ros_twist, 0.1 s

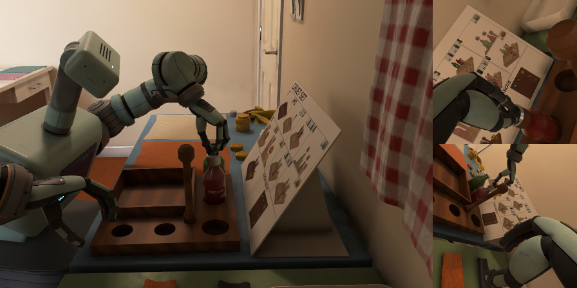R 416 -355 172, 38 14 -91, 52 79 34, 40, tips 13 13 104, 18 66 105, 4 65 105. L 537 -13 159, 1 0 -100, -97 26 -1, 2, tips 13 -32 105, 18 -46 105, 3 -46 105. Base. Camera 671 -783 482, -15 92 -37, 99 15 -2

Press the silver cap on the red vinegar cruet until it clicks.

right_twist: {linear: {x: 0.000, y: 0.000, z: 0.000}, angular: {x: 0.00, y: 0.00, z: 0.00}}
right_gripper: {position: 0.040}
right_thumb: {thumb_x: 0.000, thumb_y: 0.000, thumb_z: 0.000}
right_index: {index_x: 0.000, index_y: 0.000, index_z: 0.000}
right_middle: {middle_x: 0.000, middle_y: 0.000, middle_z: 0.000}
left_twist: {linear: {x: 0.005, y: 0.005, z: -0.011}, angular: {x: 0.00, y: 0.00, z: 0.00}}
left_gripper: {position: 0.003}
left_thumb: {thumb_x: 0.000, thumb_y: 0.000, thumb_z: 0.000}
left_index: {index_x: 0.000, index_y: 0.000, index_z: 0.000}
left_middle: {middle_x: 0.000, middle_y: 0.000, middle_z: 0.000}
cmd_vel: {linear: {x: 0.000, y: 0.000}, angular: {z: 0.00}}
